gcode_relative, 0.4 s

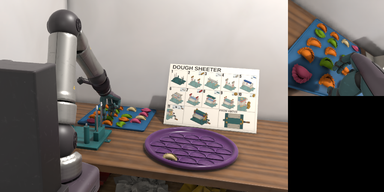R 614 34 50, 0 0 -100, 98 -20 0, 41, tips 14 19 124, 23 74 125, 6 75 125, -9 40 66, -21 39 59. Base. Camera -701 -413 547, 94 20 -28, 22 -98 3

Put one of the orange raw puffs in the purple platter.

G91 G1 X-1.4 Y-0.2 Z-21.1 A0.2 B0.0 C0.0 S40.9
